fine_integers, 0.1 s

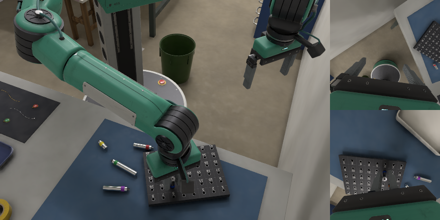R 781 -183 43, 0 0 -100, -3 -100 0, 20. L 680 137 179, 0 0 -100, 0 -100 0, 110. Camera 1106 -371 729, -59 30 -75, 44 90 1
78124,-18346,4336,31395,-393,-42,1979,67960,13698,17898,-31407,-40,42,11000

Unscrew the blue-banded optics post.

78127,-18383,4423,30228,-8505,-64,1979,67951,13693,17942,-31411,-53,41,11000
